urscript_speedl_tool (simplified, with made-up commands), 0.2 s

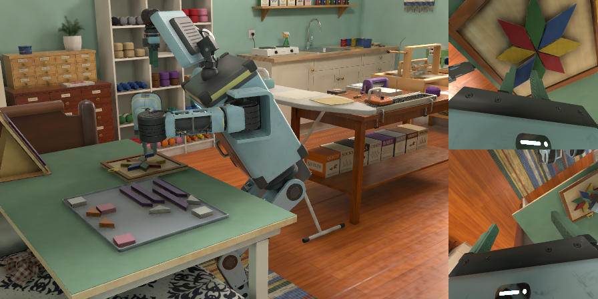R -328 259 2296, 0 100 0, 29 0 -96, 110. L -310 574 1938, 0 100 0, -99 0 14, 30. Base. Camera 1455, 0 28 96, 100 1 0

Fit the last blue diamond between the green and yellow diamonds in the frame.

right: speedl(in_tool([0.000, 0.000, 0.000, 0.00, 0.00, 0.00]), a=5)
right: rq_move(0)
left: speedl(in_tool([0.000, 0.008, 0.028, 0.00, 0.00, 0.02]), a=5)
left: rq_move(194)
set_base([0.000, 0.000, 0.00])
